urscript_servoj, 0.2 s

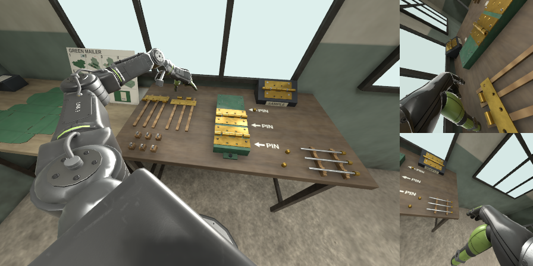R joints 116 75 -75 120 89 -95 45, 396 -313 1118, 0 0 -100, 100 0 0, 96, tips 15 -12 123, 21 106 124, 4 106 125, -13 107 122, -28 104 102. L joints 81 72 -81 68 115 -53 -75, 563 507 910, 33 21 -92, -60 80 -4, 68, tips 15 10 124, 15 -103 124, 6 -43 74, -10 -40 66, -22 -39 60. Torso joints 355. Base. Head 37 50. Camera 83 47 1319, 51 39 -77, 60 -80 0
servoj([2.0159, 1.3065, -1.3082, 2.0976, 1.5615, -1.6570, 0.7847]) # right
rq_move(0) # right
set_thumb([0.015, -0.012, 0.123]) # right
set_index([0.021, 0.106, 0.124]) # right
set_middle([0.004, 0.106, 0.125]) # right
set_ring([-0.013, 0.107, 0.122]) # right
set_little([-0.028, 0.104, 0.102]) # right
servoj([1.4076, 1.2589, -1.4084, 1.1815, 2.0005, -0.9172, -1.3060]) # left
rq_move(75) # left
set_thumb([0.015, 0.010, 0.124]) # left
set_index([0.015, -0.103, 0.124]) # left
set_middle([0.006, -0.043, 0.074]) # left
set_ring([-0.010, -0.040, 0.066]) # left
set_little([-0.022, -0.039, 0.060]) # left
set_torso([0.355])
set_base([0.000, 0.000, 0.0000])
set_head([0.6476, 0.8712])

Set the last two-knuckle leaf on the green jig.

servoj([1.3508, 1.2233, -1.3724, 1.0467, 2.0924, -0.9834, -1.5627]) # left
set_thumb([0.015, 0.010, 0.123]) # left
set_ring([-0.010, -0.040, 0.065]) # left
set_little([-0.021, -0.039, 0.060]) # left
set_base([0.000, 0.000, -0.0001])
